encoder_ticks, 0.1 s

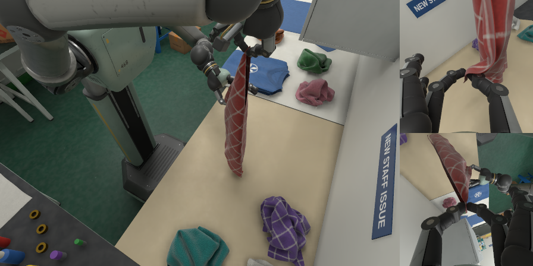R joints 140 13 -146 57 59 95 91, 567 -60 1325, -16 41 -90, -96 16 25, 0, tips 0 -9 143, 23 78 145, 0 7 144, -23 77 145. L joints 13 38 -34 143 -14 -64 115, 517 64 1021, 85 -39 -37, -52 -74 -42, 0, tips 0 9 146, 23 -78 145, 0 -7 148, -23 -77 145. Torso joints 707. Base. Camera 689 -464 1592, -32 49 -81, 87 49 -4
3636,2201,381,2698,2718,3130,3087,0,0,-9,143,23,78,145,0,7,144,-23,77,145,2201,2482,1656,3674,1884,1325,3359,0,0,9,146,23,-78,145,0,-7,148,-23,-77,145,707,0,0,2048

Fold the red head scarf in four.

3632,2203,387,2695,2721,3135,3096,0,0,9,133,23,78,145,0,-21,127,-23,77,145,2205,2483,1657,3674,1865,1326,3377,0,0,-18,131,23,-78,145,0,31,122,-23,-78,145,707,0,0,2048
